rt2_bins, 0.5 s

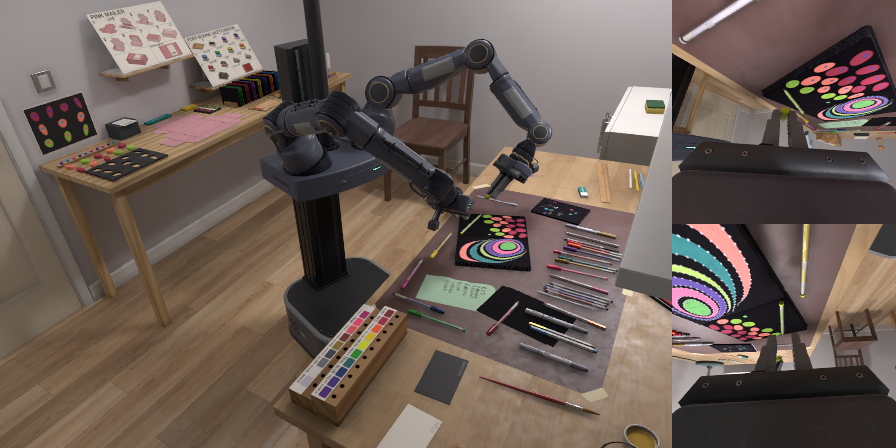R 532 91 84, -19 65 -73, -95 -31 -3, 20. L 511 259 84, -15 -69 -70, 98 -21 0, 10. Base. Camera 1362 -859 820, -73 45 -51, 57 81 -10

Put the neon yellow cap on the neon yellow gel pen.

0 128 140 115 133 135 117 209 131 127 130 128 128 148 254 128 128 128
